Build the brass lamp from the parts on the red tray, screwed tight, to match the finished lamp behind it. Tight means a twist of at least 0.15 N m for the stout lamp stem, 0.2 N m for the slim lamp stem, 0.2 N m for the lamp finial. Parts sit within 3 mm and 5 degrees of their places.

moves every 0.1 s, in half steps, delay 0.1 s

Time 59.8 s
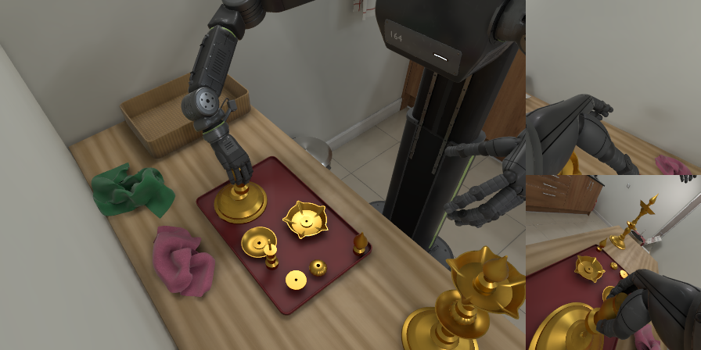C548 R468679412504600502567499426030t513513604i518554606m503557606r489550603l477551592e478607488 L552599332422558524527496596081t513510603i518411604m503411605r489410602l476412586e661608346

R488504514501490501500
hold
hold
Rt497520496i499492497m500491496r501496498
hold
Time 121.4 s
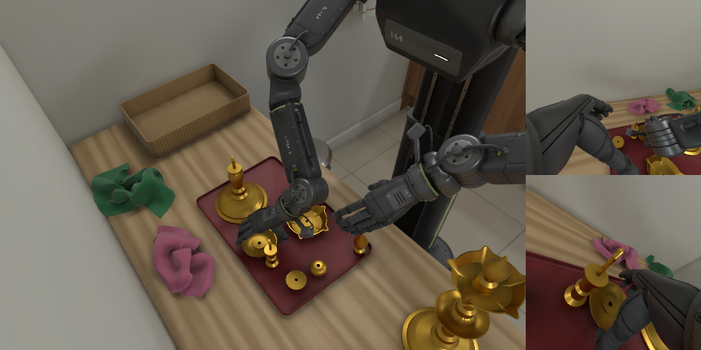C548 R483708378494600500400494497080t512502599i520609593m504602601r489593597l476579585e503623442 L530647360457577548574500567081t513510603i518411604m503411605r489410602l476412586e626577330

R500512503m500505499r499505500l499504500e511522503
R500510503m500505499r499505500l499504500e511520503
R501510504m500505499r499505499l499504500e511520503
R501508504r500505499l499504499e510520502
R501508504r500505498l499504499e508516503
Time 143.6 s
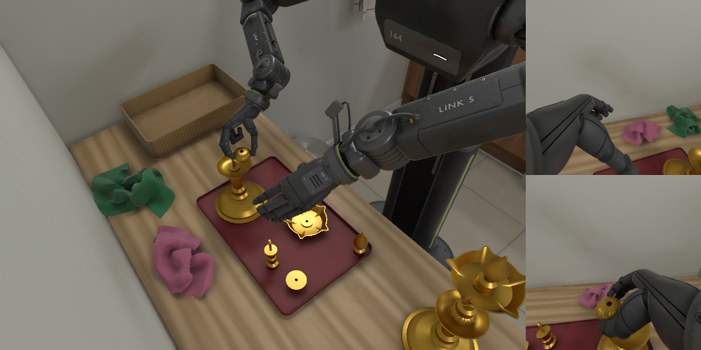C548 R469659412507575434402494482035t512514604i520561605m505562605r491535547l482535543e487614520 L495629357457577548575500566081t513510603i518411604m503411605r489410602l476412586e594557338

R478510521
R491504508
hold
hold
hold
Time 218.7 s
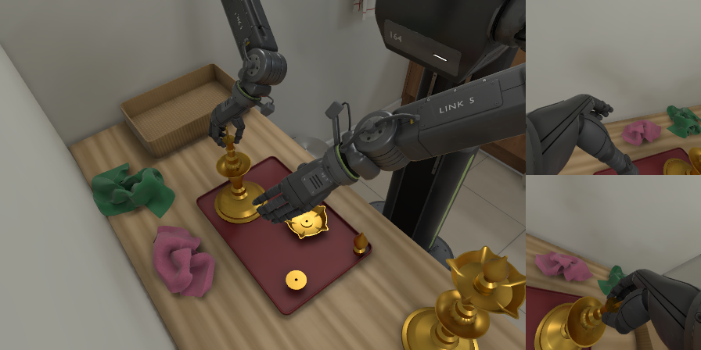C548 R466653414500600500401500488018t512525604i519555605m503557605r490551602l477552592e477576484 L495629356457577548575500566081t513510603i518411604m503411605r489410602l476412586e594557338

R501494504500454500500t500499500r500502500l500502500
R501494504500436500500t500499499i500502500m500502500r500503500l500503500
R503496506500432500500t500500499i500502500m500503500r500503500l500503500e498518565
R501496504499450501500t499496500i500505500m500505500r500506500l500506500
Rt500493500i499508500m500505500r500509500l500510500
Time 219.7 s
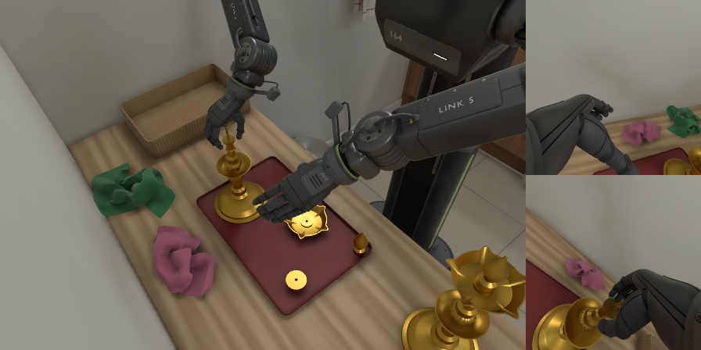C548 R466653414499600500415499448036t512515604i518564605m503563605r490564602l476566592e477578496 L495629356457577548575500566081t513510603i518411604m503411605r489410602l476412586e594557338

Rt500505500i500496500m501496500r500495500l500495500
hold
Ri500495500m500496500r500495500l500495500
R503498500500502500500t500503500i500496500m500496500r500495500l500495500
Rt500503500i500496500m500496500r500495500l500495500
Ri500496500m500501500r500495500l500495500
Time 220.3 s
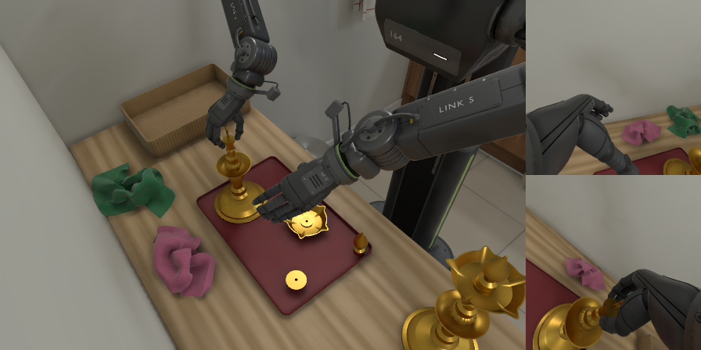C548 R466653414499600500414499448026t512520604i518558605m503558605r490556602l476558592e477578496 L495629356457577548575500566081t513510603i518411604m503411605r489410602l476412586e594557338

R501498501500504500500t501504500i500498500m500499500r500498500
R501498501500506500500t502517496i500492498m500495499
R501498501500516500500t502523492i499488496m500493498
R501498501500524500500
R501496501500532500500t502522492i499486496m500491497r500497500l501498500
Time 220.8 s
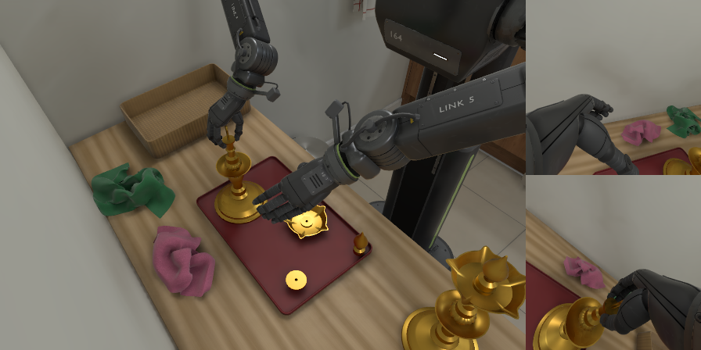C548 R466653414500600500412500453021t512523604i518557605m503558605r490554602l476555592e477578494 L495629357457577548575500566081t513510603i518411604m503411605r489410602l476412586e594557338

R500496500500534500500t503523492
R500494500499534501500t504526490i499484495m501491497
R501494501499530501500t506529488i499483495m501490497e501496469
R500496503500526500500t508531486i499483494
R500494503500522500500m500489496
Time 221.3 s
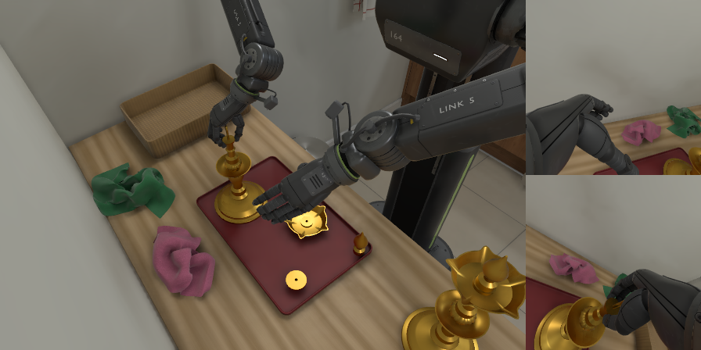C548 R466653414500600500403499474020t509524604i518555605m504557605r490551602l477553592e477578489 L495629356457577548575500566081t513510603i518411604m503411605r489410602l476412586e594557338

R500494503500518500500
R500494503500514500500e502490482
R500494503500512500500t511530487
R500494503500510500500e503482483
R500494503500508500500t513530487e503486486
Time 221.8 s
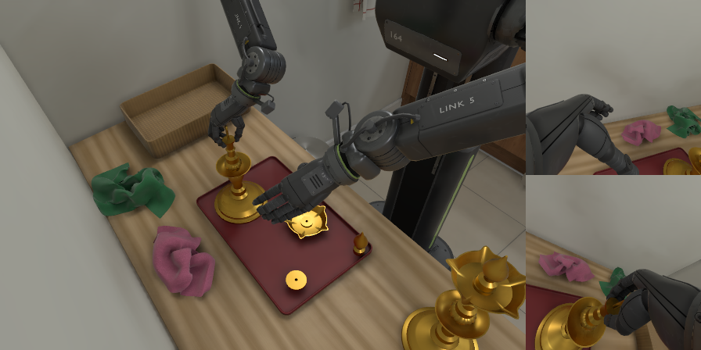C548 R466653414500600500401500485019t508524603i519555605m503557606r490551602l477553592e477577486 L495629356457577548575500566081t513510603i518411604m503411605r489410602l476412586e594557338

R500494503501506501500e503486486
Re502494490
hold
Rt513530486
hold
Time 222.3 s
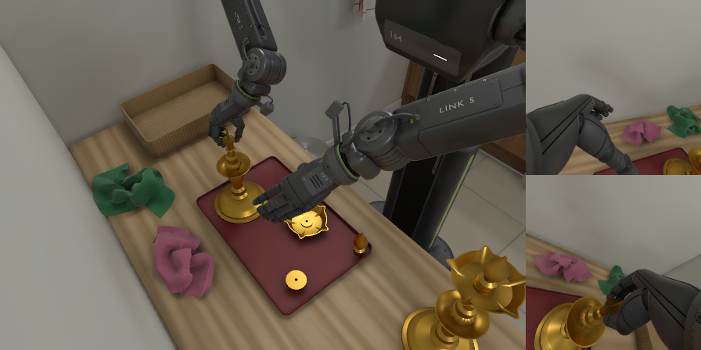C548 R466653414500600500401500488019t509524604i519555605m503557606r490551602l477553592e477576484 L495629356457577548575500566081t513510603i518411604m503411605r489410602l476412586e594557338

hold
Rt507516495i499491497m500494498 L503470503e503480509
Rt499500500i500499500m500500501 L503440500e508456520
Rt499499500i500501500m500501500r500501500l500501500 L503408500500502500500e513432534
R501490504t500499500i500502500m500502500r500502500l500502500 L501392499e520426539
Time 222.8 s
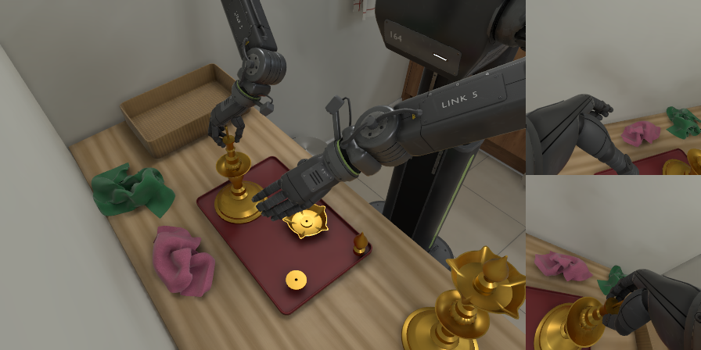C548 R466653414500600500401500488022t508522604i519555605m503558606r490551602l477553592e477575484 L495624356458577548575500566081t513510603i518411604m503411605r489410602l476412586e596552340

R501472504t501500500i500502500m500502499r500503500l500503500e506476500 L499380501e526436536
R501452501t501499500i500502500m500503500r500504500l500504500e510456499 L497378503e534466515
R503430494497500500500t502492500i499508500m500508500r500509500l500511500e514448500 L500386506e536496494
R502424479t503487500i499513500m500512500r500514500l499516500e513454496 L504404507501500499500e532516481
R502452446493500498500t503484500i499516500m500515499r500518500l499519499e509478466 L505436506e519520482
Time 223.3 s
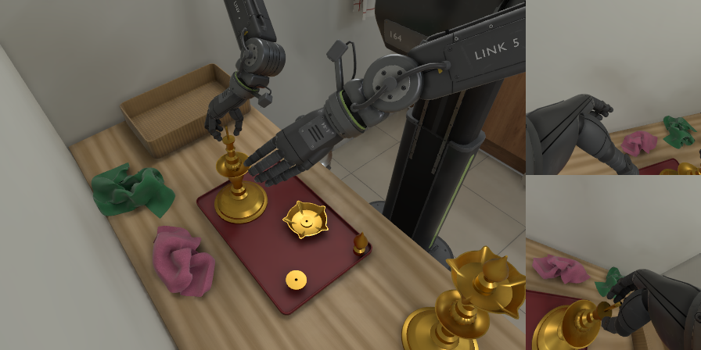C548 R466645413499600499401499488034t510516604i519562606m503564606r490558602l477562592e479568485 L494600356457577548575500566081t513510603i518411604m503410605r489410602l476412586e603545343

R504492414490500498500t502488500l500513498 L504466502
R513530394487500498500r500510500
R524552392484500498500m500501500
R538566398482500498500e511554407
R548572405479500498500e515558411
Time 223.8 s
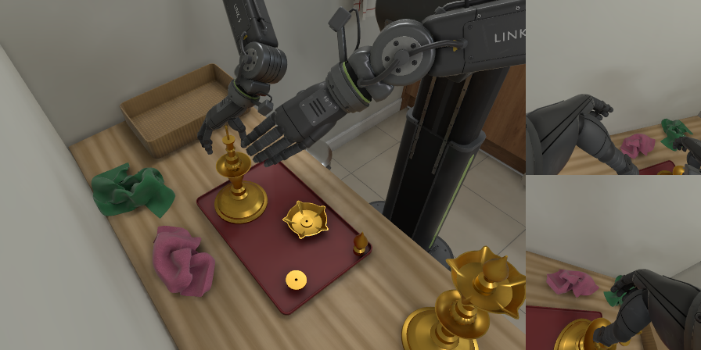C548 R468648392501600491401500489062t512502604i518576606m503577605r490577603l478575592e481573468 L495594356458577548575499566081t513510603i518411604m503410605r489410602l476412586e605546341

R559578414477500497500e518562420
R565582420475500496500
R569586427475500496500
R570588431475500496500 L501500504
R571590436472500496500
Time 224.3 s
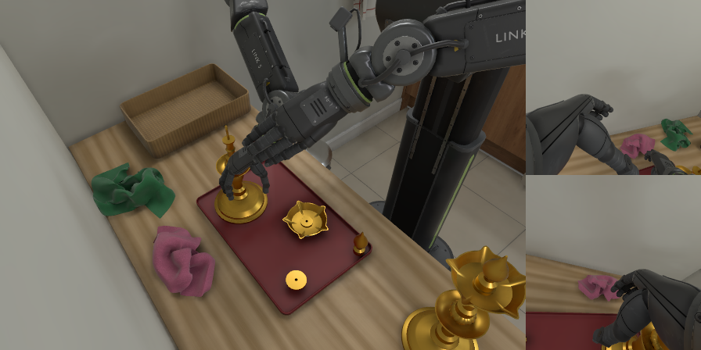C548 R481664375504597475401501489062t512502604i518576606m503577605r490577603l478575592e485587453 L495594356458577548575500566081t513510603i518411604m503410605r489410602l476412586e605546341

R573592437470500495500e531610460
R572594440468500495500e535632476
R570596440465500495500e543646487
R563598441462502495500e555650492
R554598444459502495500e566648501
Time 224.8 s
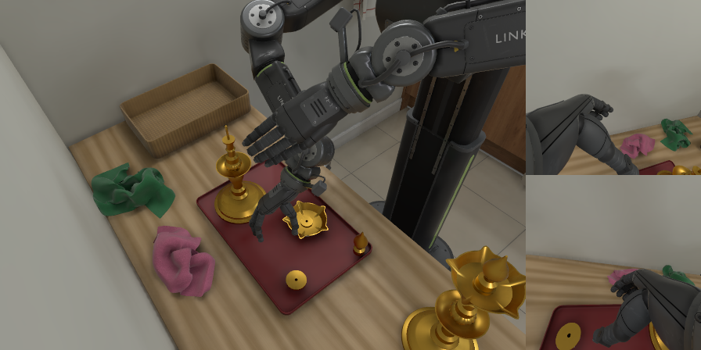C548 R494682362507590457401502488062t512502604i518576606m503576605r490577603l478575592e493612447 L495594356458577548575500566081t513510603i518411604m503410605r489410602l476412586e605546341

R540592454462502495500e570636511
R526582470466500496500e566614515
R515556486476500498500e548576516
hold
hold
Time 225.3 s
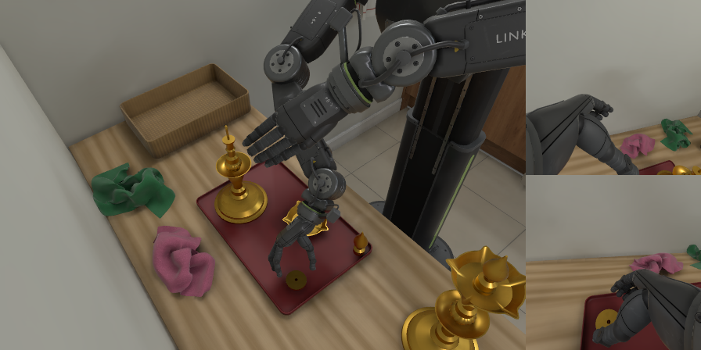C548 R501697352510578438401503488062t512502604i518576606m503576605r490577603l478575592e504633449 L495594356458577548575500566081t513510603i518411604m503410605r489410602l476412586e605546341

hold
hold
R501500504
Ri500501500
Rt500497500i500505500m500502500r500495499l499502499
Rt500493500i501508500m501507500r500475492l501487501
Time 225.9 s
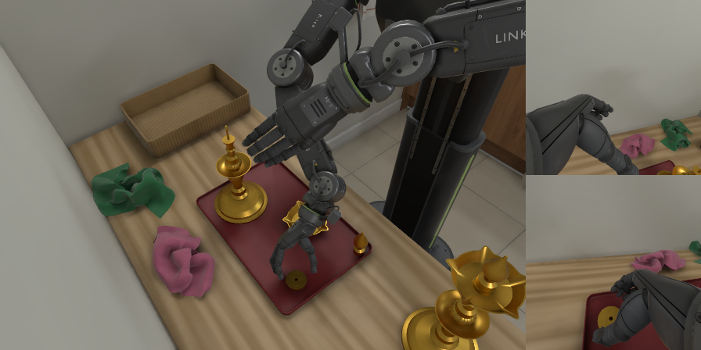C548 R501698352510577437401503488063t512501604i518578606m503577605r490576602l478575592e504633450 L495594356458577548575499566081t513510603i518411604m503410605r489410602l476412586e605546341

Rt500490499i501508499m502511500r501460473l504464491
Rt500491499i502508499m502511500r502465460l506458470
Rr502483464l503475459
Rr501496480l501493470
Rr500500493l500501488
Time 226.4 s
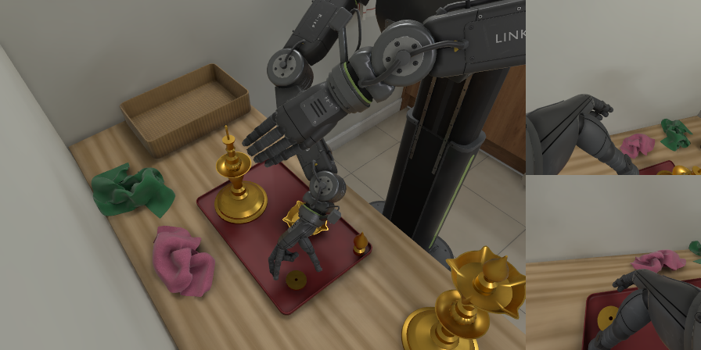C548 R501698353510577437401503488080t512490603i520589604m505589605r492533560l482531558e504633450 L495594356458577548575499566081t513510603i518411604m503410605r489410602l476412586e605546341

R500498503r500500497
Rl500500498
R500506503t500509501i500493501m500495500l500501498
R499526501t500511501i500487501m500489500l500501498e521522499
R501540501t501512501i500488501m500488500e533532497
R500546503t500505500i500496500m500490500
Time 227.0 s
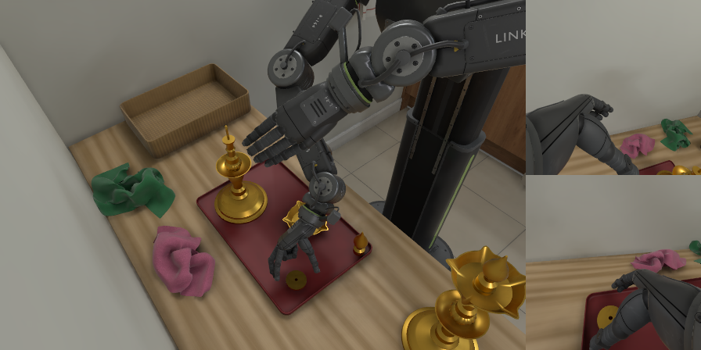C548 R501701352510577437401503488069t512499604i520579606m505582605r492533555l482533550e507636450 L495594356458577548575499566081t513510603i518411604m503410605r489410602l476412586e605546341

R501542504500502500500t500504500i500497500m500495500
R501534504t500504500i500499500m500499500
R500522503t501512500i499494500m500496500r500501498l500500498
Rt500501500i500501500m500499500r500501500l500499500
Rt500497500i500501500r500500501l500500501
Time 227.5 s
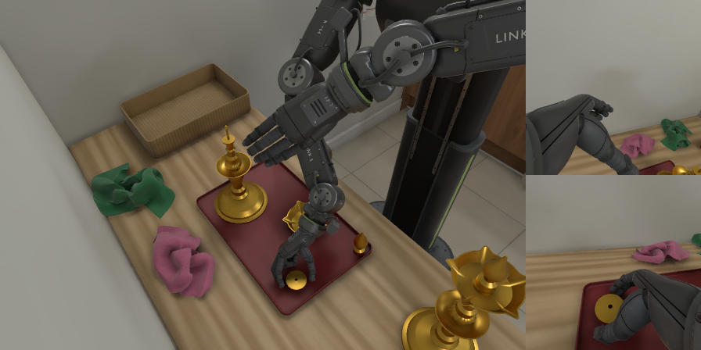C548 R501709352510577437401503489052t513509605i520573606m505574605r492534554l482533549e512639449 L495594356458577548575500566081t513510603i518411604m503410605r489410602l476412586e605546341

Rl500500501
hold
Rm500501500
hold
Rm500502500
hold
R498498504
hold
R498498504
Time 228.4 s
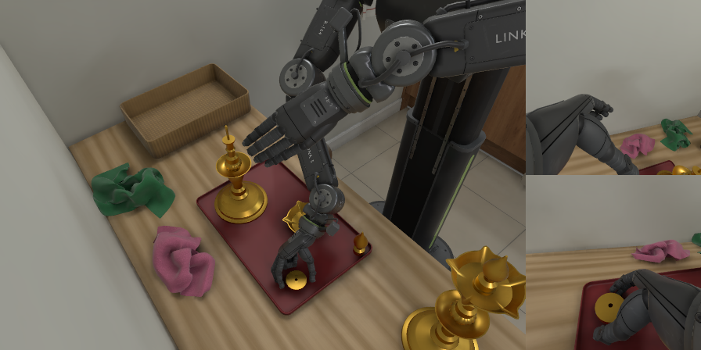C548 R501709352509577437401503489058t513504605i520575606m506575605r492534556l482533550e511639449 L495594356458577548575499566081t513510603i518411604m503410605r489410602l476412586e605546341

hold
hold
Rt500504500i500497500m500495500
hold
Rt500504500i500497500m500495500
Rt500504500i500497500m500495500
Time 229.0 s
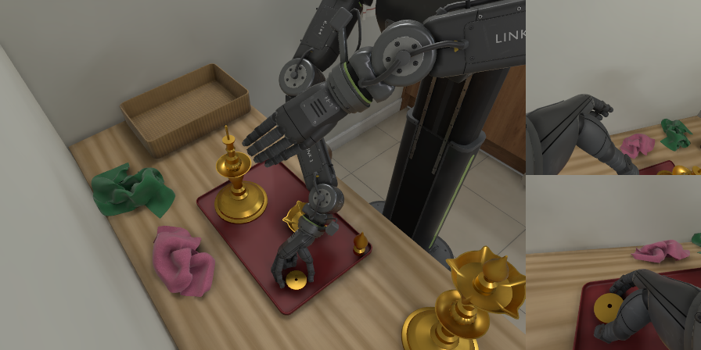C548 R501709352509577437401503489051t513507605i520572606m506571605r492534556l482533550e511639449 L495594356458577548575500566081t513510603i518411604m503410605r489410602l476412586e605546341

Rt500504500i500496500m500495500
Rt500504500i500496500m500495500
Rt500504500i500496500m500495500
Rt500504500i500495500m500495500
Rt500499500i500495500m500495500
Rt500505499i500497499m500498499r500500499
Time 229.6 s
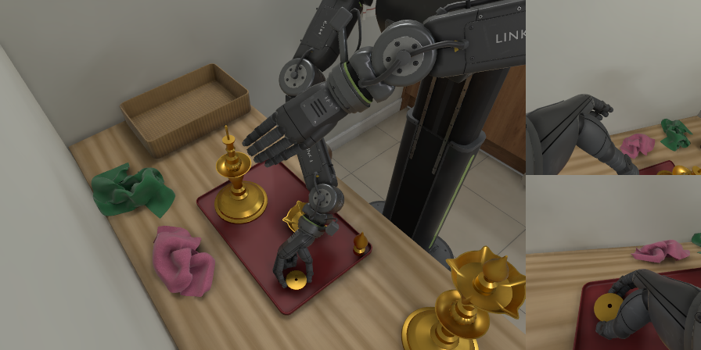C548 R501709352509577437401503489041t513511605i520567606m505564606r492534556l482533550e511639449 L495594356458577548575500566081t513510603i518411604m503410605r489410602l476412586e605546341

Rt501513498i499495499m500495498r500500498l501500498
Rt501521496i499493498m500493497r500500497
Rt501519497l501500498
R500494503t501520497i499490499m500491498r500500498l501500498
R500490503t501519497r500500498
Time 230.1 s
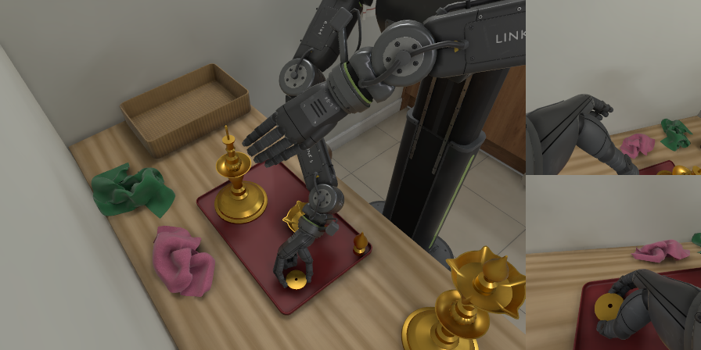C548 R501709352509577437401503489038t513513604i520566605m505563605r492534553l483533548e511639449 L495594356458577548575499566081t513510603i518411604m503410605r489410602l476412586e605546341

R501480504r500500498l500500498
R501468504
R501452504t502519496r500500498l500500498
R501448504
R501462504t503519496r500500498l500501498
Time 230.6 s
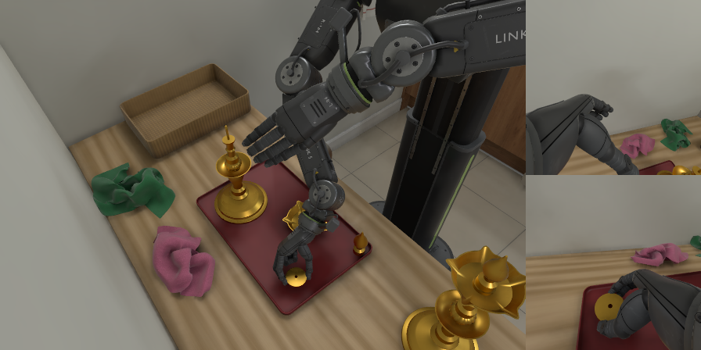C548 R501703353509577437401503489038t512513605i520565605m506563605r492533550l482533545e507638451 L495594356458577548575499566081t513510603i518411604m503410605r489410602l476412586e605546341

hold
hold
Rm499490497r500501499l500501499
hold
R498494504
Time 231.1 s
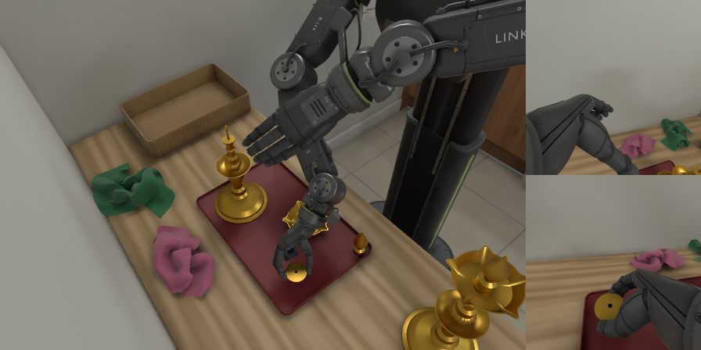C548 R501700353509577437401503489038t513513605i520565605m505562605r492534548l482534543e506637451 L495594356458577548575499566081t513510603i518411604m503410605r489410602l476412586e605546341

R494474514500498500500e477484508
R487448524501498499500r499501499
R476422542503498497500
R464406558502498496500e426452559
R457396568502498496500e423444570
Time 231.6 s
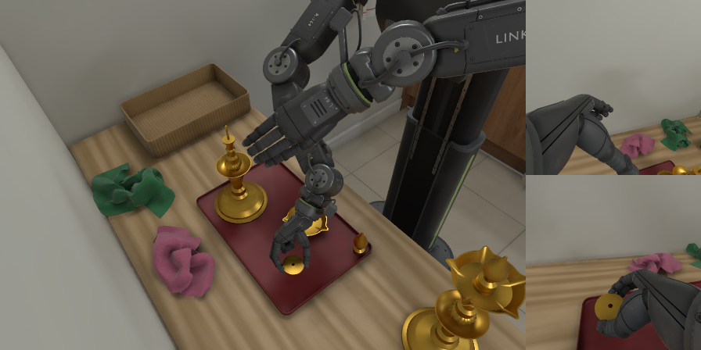C548 R498692357510578438401504488038t513513605i520565605m504562605r491535547l482535543e497632458 L495594356458577548575499566081t513510603i518411604m503410605r489410602l476412586e605546341

R453392572502496496500e426438576
R451390571504496496500e434436576
R450390569504496496500t500519496m501491497r500501499e441432575
R449388568e450430572
R449390568503498497500e455426575
